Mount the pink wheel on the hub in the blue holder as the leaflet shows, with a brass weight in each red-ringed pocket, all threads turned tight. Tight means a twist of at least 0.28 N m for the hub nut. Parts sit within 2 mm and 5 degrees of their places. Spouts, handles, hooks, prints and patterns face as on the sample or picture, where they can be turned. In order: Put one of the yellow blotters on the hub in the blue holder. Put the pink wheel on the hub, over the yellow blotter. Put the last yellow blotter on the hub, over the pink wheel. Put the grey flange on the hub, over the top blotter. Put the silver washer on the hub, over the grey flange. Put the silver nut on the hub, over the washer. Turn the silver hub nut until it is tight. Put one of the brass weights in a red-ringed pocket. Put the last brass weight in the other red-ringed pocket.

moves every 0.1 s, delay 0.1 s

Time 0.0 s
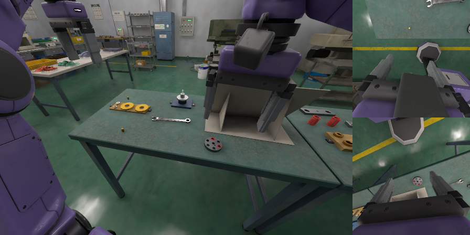C537 R529539298500600500408500539094e581517241 L429521351500600500592500461094e442509280 E523537

hold
E509501
E531502
E564504
E597506
E625508
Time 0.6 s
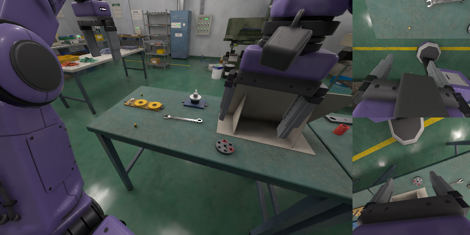C538 R540538293500600500415500553094e582516228 L449521361500600500585500447094e451508288 E532538

E642509
E646510
E636509
E614508
E581505
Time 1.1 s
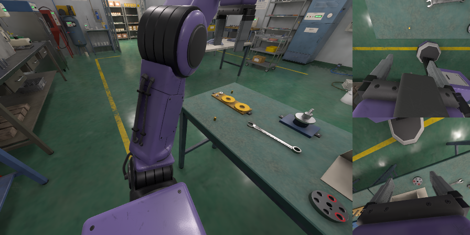C540 R573537250500600500471500596094e563515174 L551520361500600500529500404094e504507306 E573540

hold
hold
hold
hold
hold
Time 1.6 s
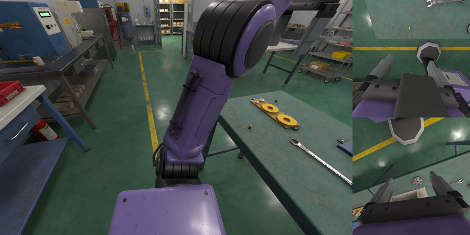C541 R576537234500600500493500600094e550515162 L578519347500600500507500400094e521507303 E586541

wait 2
E497501
E482502
E458504
E428507
E398509
E372512
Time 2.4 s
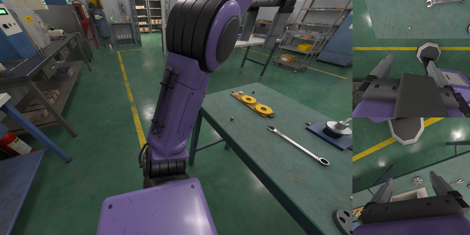C542 R575537245500600500479500598094e558515169 L561519357500600500521500402094e510507306 E578542

E352513
E338515
E332515
E334515
E343514
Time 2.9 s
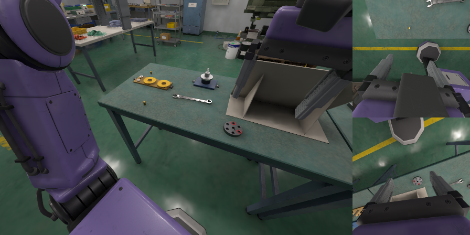C546 R536535297500600500412500548094e582513235 L441517359500600500588500452094e447505287 E528547

E359513
E381511
E409508
E441505
hold
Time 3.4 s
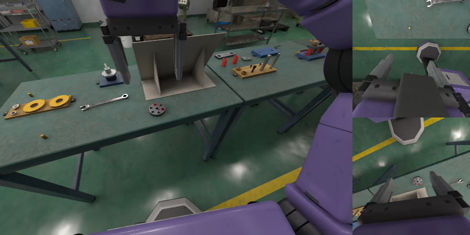C550 R485534305500600500402500482094e560512286 L373516295500600500598500518094e422504242 E490550

hold
hold
hold
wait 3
R500498500 L500498500
R500493500e500493500 L500493500e500493500
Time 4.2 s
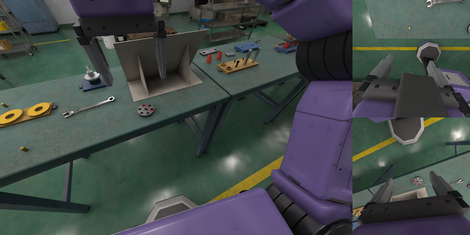C550 R480534304500600500403500475094e556512290 L368516286500600500597500525094e422504237 E486550

R500486500e500486500 L500486500e501485500
R500479500e500479501 L500478500e501478500
R501473500e499475499 L501472499e498477501
R501469500e498473496 L500469500e495477502
R500471500e499474497 L500472500e496477501
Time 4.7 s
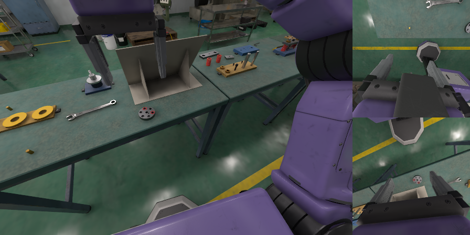C550 R480533304500600500403500475094e556511290 L368515286500600500597500525094e421504237 E486550

R500475500e499476499 L500475500e498477500
R500477500e500477500 L500476500e500477500
R500477500e500476500 L500476500e500476500
R500477500e500476501 L500476500e501475500
R500476500e500476500 L500476500e500475500
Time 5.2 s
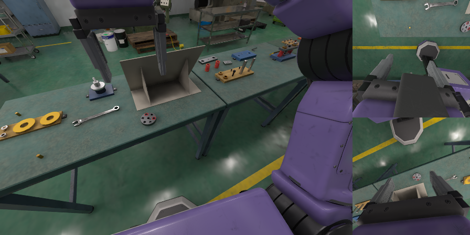C550 R480532304500600500403500475094e555511289 L368514286500600500597500525094e420504238 E486550

R500477500e501476501 L500476500e501476500
R500476500e500476500 L500476500e500476500
R500477500e500476501 L501476500e501476500
R500477500e501476501 L501477500e501476499
R500480499e502478503 L500480500e503475498
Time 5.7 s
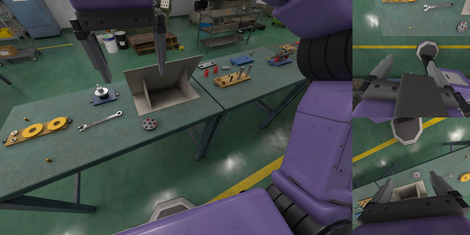C550 R480532304500600500403500475094e555511289 L368514286500600500597500525094e420504237 E486550

R501486500e503483504 L500486500e504479498
R501493500 Le504488499
hold
hold
hold
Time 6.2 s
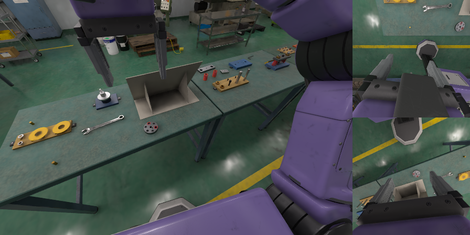C550 R480534304500600500403500475094e556512290 L368516286500600500597500525094e422504237 E486550

hold
hold
hold
B500500505
B500500512
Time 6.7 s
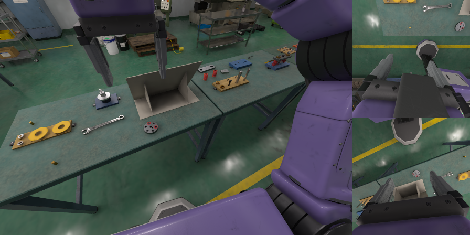C550 R480534304500600500403500475094e556512290 L368516286500600500597500525094e422504237 E486550

B500500521
R498500499 B500500528
L498500498 B500500536
B500500544
B500500551
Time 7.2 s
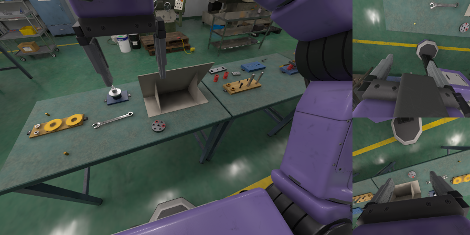C550 R480534304500600500403500475094e557512289 L368516286500600500597500525094e422504238 E486550

L500499499 B500500557
B500500562
B500500567
L500500499 B500500572
R499499499 B500500577
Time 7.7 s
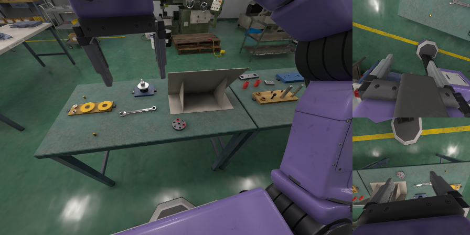C550 R480534304500600500403500475094e558512289 L368516286500600500597500525094e422504239 E486550

B500500580
B500500582
L500500499 B500500584
B500500585
B500500585
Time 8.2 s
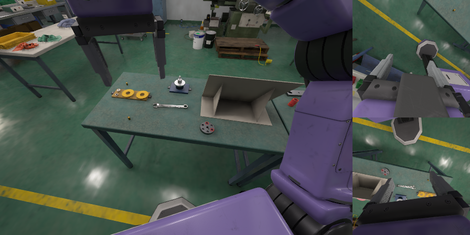C550 R480534304500600500403500475094e558512288 L368516285500600500597500525094e422504239 E486550

L500499499 B500500585
B500500584
B500500581
B500500578
R501500500 B500500574
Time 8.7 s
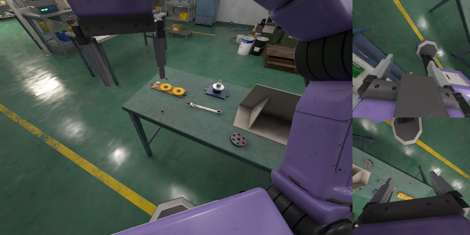C550 R480534304500600500403500475094e558512289 L368516285500600500597500525094e422504239 E486550

B500500570
B500500565
L501500501 B500500559
R501500500 B500500553
B500500546
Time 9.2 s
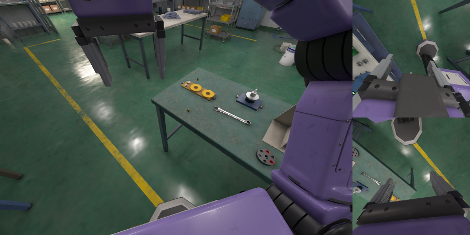C550 R480534304500600500403500475094e557512289 L368516285500600500597500525094e422504238 E486550

B500500539
B500500532
L502499501 B500500524
B500500516
R502500501 B500500507
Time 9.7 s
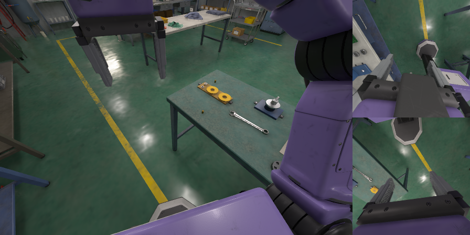C550 R480534304500600500403500475094e556512290 L368516286500600500597500525094e422504237 E486550

L501500501 B503500505
B511500510
R500500501 B521500520
B531501529
B540501538
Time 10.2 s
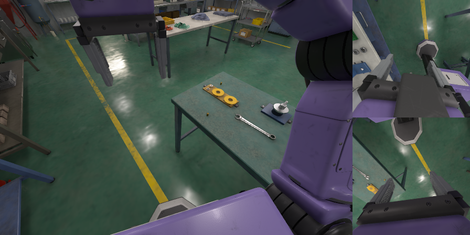C550 R480533304500600500403500475094e556512289 L368515286500600501597500525094e421504237 E486550

R497501503 L497502503 B548502545
L498501501 B555503552
B561503558
R498500500 B565504561
B568504564
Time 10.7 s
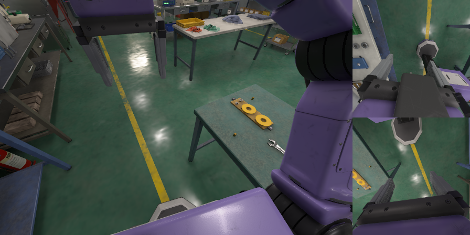C550 R480533304500600500403500475094e558512286 L368516286500600501597500525094e422504236 E486550

L498501500 B570504565
B570504565
B568504565
B565504561
B560504556
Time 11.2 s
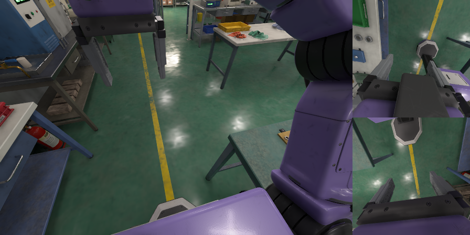C550 R480534304500600500403500475094e558512285 L368516285500600500597500525094e423504235 E486550

B554503551
B547503543
L502499498 B540502536
B531502528
R502499498 B521501518
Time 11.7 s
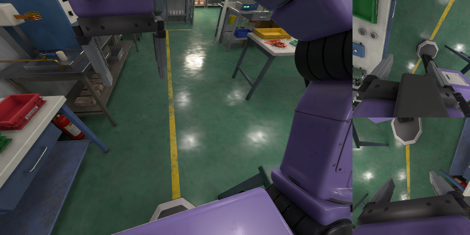C550 R480534304500600500403500475094e557512287 L368516285500600500597500525094e422504235 E486550

L502498498 B510501508
L502498498 B504501501
B503501498
B507501495
B512501490
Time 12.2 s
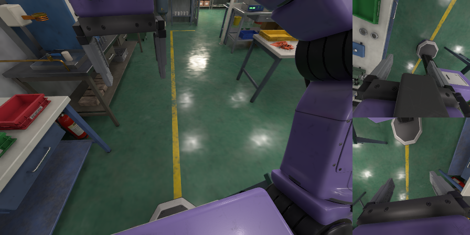C550 R480533304500600500403500475094e555512291 L368516286500600500597500525094e421504238 E486550

B518501485
B522500479
R501501502 L501500503 B525500474
B529500470
L502499500 B533499467
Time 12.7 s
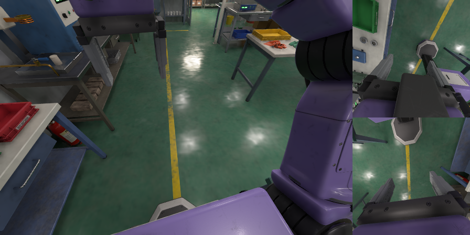C550 R480534304500600500403500475094e556512289 L368516286500600500597500525094e422504235 E486550

B537499461
R500500503 B541499459
B545498457
R501500502 B548498453
B551497451
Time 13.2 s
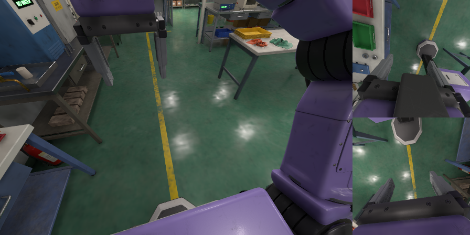C550 R480533304500600500403500475094e556512289 L368516286500600500597500525094e422504233 E486550

B554497449
L501500501 B557496447
L501500502 B560496446
B563496445
B565495444
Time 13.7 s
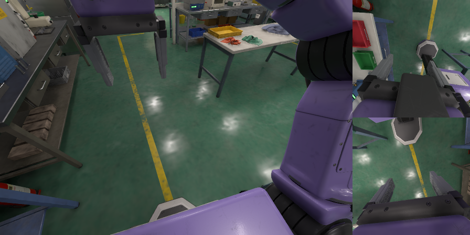C550 R480533304500600500403500475094e556512288 L368516286500600500597500525094e422504233 E486550

B568495442
B570495442
B571495442
B572495440
B574495440
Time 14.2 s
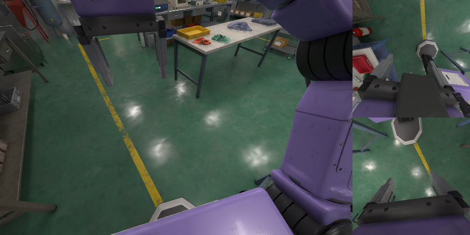C550 R480533304500600500403500475094e556512290 L368516286500600500597500525094e422504237 E486550

B575495438
B576495437
B577494436
B578494436
B577495437
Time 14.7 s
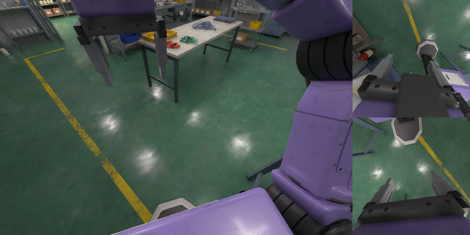C550 R480533304500600500403500475094e556512288 L368516286500600500597500525094e423504231 E486550

B577495438
B577494435
B577494435
B575495439
B574495441
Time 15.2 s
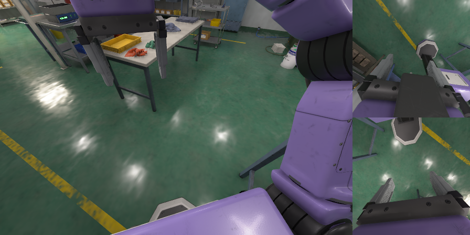C550 R480533304500600500403500475094e556512287 L368516286500600500597500525094e423504231 E486550

B573495440
B572495441
B571496444
R502500500 B569496447
B567497448
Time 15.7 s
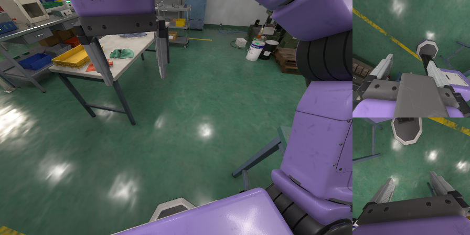C550 R480534304500600500403500475094e556512287 L368516286500600500597500525094e422504232 E486550

B564497449
B561497451
B559497452
B557498456
B554498458
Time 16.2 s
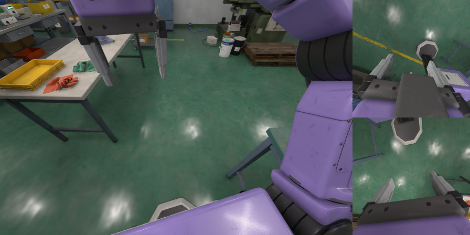C550 R480534304500600500403500475094e556512288 L368516286500600500597500525094e422504233 E486550

B550498460
B546498462
B543499466
L501499497 B540499469
B537499472
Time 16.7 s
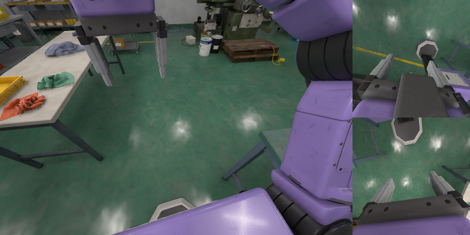C550 R480534304500600500403500475094e556512288 L368516286500600500597500525094e422504234 E486550

B533499474
R500500499 B528500478
B524500482
R500499497 L501499496 B521500484
B517500486
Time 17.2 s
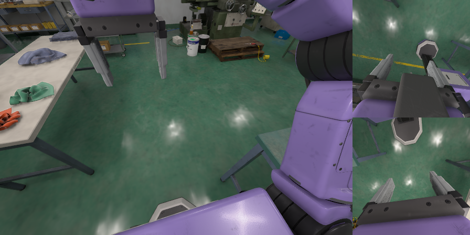C550 R480534304500600500403500475094e556512289 L368516286500600500597500525094e422504235 E486550

B512500489
B508500492
hold
L500499498
hold
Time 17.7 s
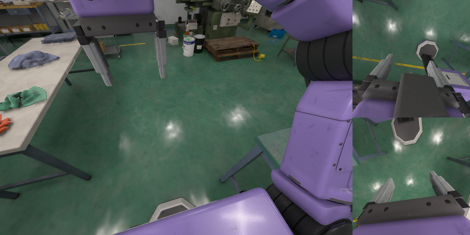C550 R480534304500600500403500475094e556512290 L368516286500600500597500525094e422504236 E486550

hold
hold
hold
hold
hold
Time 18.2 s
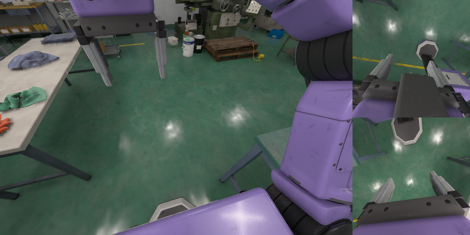C550 R480534304500600500403500475094e556512290 L368516286500600500597500525094e421504237 E486550

hold
hold
B503500499
B507500496
B511500494
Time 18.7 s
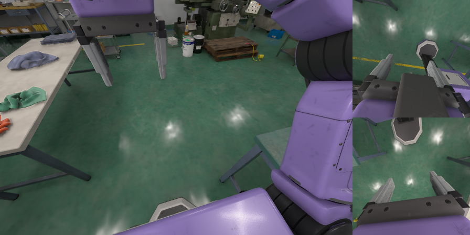C550 R480533304500600500403500475094e556512290 L368516286500600501597500525094e422504237 E486550

B515500492
B520500490
B524500487
B528500485
B532500483
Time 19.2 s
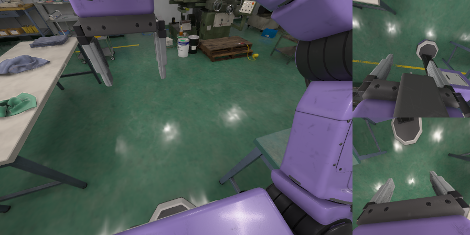C550 R480533304500600500403500475094e556512289 L368516286500600500597500525094e422504235 E486550

B536499481
B540499477
B543499476
L501500502 B547499475
B550499472
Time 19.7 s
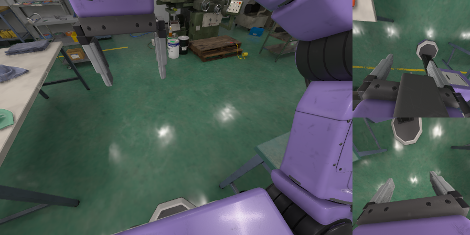C550 R480533304500600500403500475094e556512288 L368516286500600500597500525094e422504234 E486550

B553499469
B556498467
L501500502 B560498465
B562498465
B564498464
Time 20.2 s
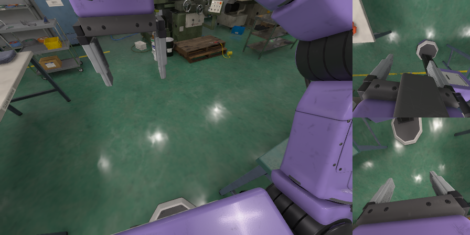C550 R480533304500600500403500475094e556512288 L368516286500600500597500525094e422504233 E486550

R501500501 B567498462
B569497461
B571497459
B572497459
B574497459
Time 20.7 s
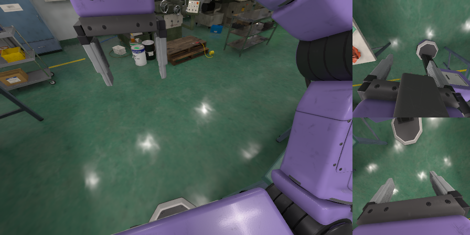C550 R480533304500600500403500475094e556512287 L368516286500600500597500525094e422504232 E486550

B575497458
B576497457
B576497457
B577496456
B577496456
